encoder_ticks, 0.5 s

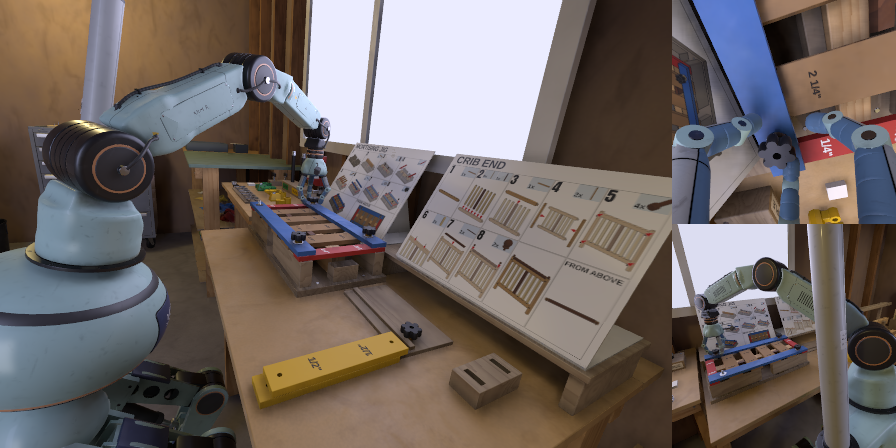R joints -35 44 59 -7 68 -97, 506 367 110, -1 0 -100, -70 72 1, 50, tips 0 -33 147, 29 16 146, -24 23 146. Torso joints 158. Base. Camera 81 -642 340, 45 85 -28, 89 -45 8
1647,2553,2717,1972,2823,945,50,0,-33,147,29,16,146,-24,23,146,158,0,0,2048

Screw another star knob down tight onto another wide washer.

1641,2590,2644,1968,2857,889,45,0,-24,147,21,12,146,-35,17,147,158,0,0,2048
